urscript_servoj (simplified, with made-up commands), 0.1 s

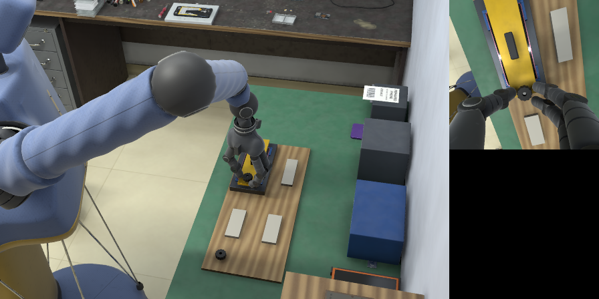R joints 128 16 -130 117 -50 20 -139, 655 -26 890, 1 0 -100, 81 -59 0, 29, tips 0 -27 176, 15 25 178, -15 25 178. Torso joints 566. Camera 577 -1273 2140, 1 74 -68, 100 -6 -5
servoj([2.2265, 0.2869, -2.2603, 2.0486, -0.8797, 0.3467, -2.4221])
rq_move(206)
set_thumb([0.000, -0.027, 0.176])
set_index([0.015, 0.025, 0.178])
set_middle([-0.015, 0.025, 0.178])
set_torso([0.566])

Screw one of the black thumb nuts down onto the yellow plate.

servoj([2.2531, 0.2671, -2.3013, 2.0508, -0.8268, 0.3587, -2.8249])
set_thumb([0.000, -0.026, 0.176])
